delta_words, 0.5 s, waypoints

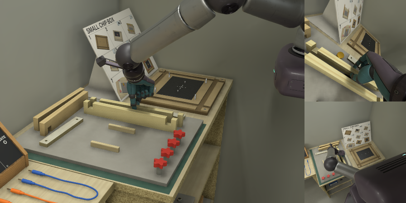R -30 570 1239, 0 100 1, 32 -1 95, 6, tips 15 31 125, 15 62 126, 6 43 75, -10 40 67, -22 39 60. Base. Camera 630, 2 41 91, 100 -4 0

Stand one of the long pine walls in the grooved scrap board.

R right 1 up 31 away 6 ccw 1 close 6t501513496i502489496m500500495r500500495l502500495 B500500500
